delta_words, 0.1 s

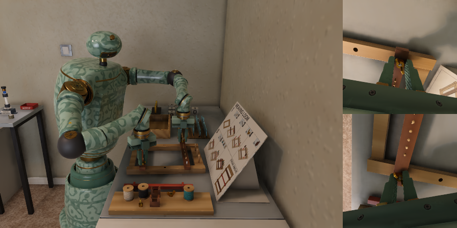R -119 543 961, 0 100 0, 88 0 47, 13. L 61 542 1191, 0 100 0, 100 0 3, 22. Base. Camera 602, 0 32 95, 100 -1 0

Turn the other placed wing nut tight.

R down 1 cw 31 close 12 L right 1 down 1 away 1 cw 30 close 21 B500500500
